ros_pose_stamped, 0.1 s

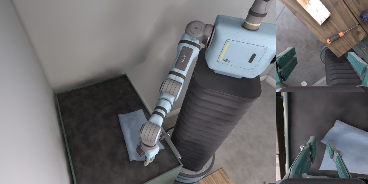R 528 -269 33, -2 -2 -100, -56 -83 3, 30. L 552 212 158, 0 0 -100, 0 -100 0, 120. Camera 865 -209 833, -64 -21 -74, -34 94 3
right_pose: {position: {x: 0.5283, y: -0.2691, z: 0.0333}, orientation: {x: 0.956, y: -0.292, z: -0.006, w: 0.013}}
right_gripper: {position: 0.0300}
left_pose: {position: {x: 0.5520, y: 0.2123, z: 0.1575}, orientation: {x: -1.000, y: 0.000, z: 0.000, w: 0.000}}
left_gripper: {position: 0.1200}

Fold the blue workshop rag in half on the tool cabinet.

right_pose: {position: {x: 0.5278, y: -0.2698, z: 0.0251}, orientation: {x: 0.952, y: -0.306, z: -0.009, w: 0.020}}
left_pose: {position: {x: 0.5519, y: 0.2122, z: 0.1575}, orientation: {x: -1.000, y: 0.000, z: 0.000, w: 0.000}}
